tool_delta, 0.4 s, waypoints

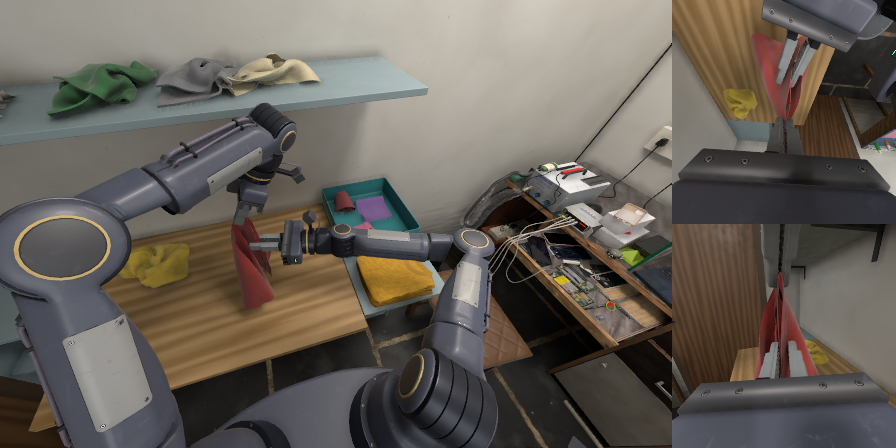R -207 495 393, -100 -1 -4, -4 -5 100, 12. L -220 400 389, -47 87 -14, 28 0 -96, 2. Base. Camera 1571, 0 73 68, 100 0 0

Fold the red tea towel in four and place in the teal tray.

R499500500500500500499 L500500500
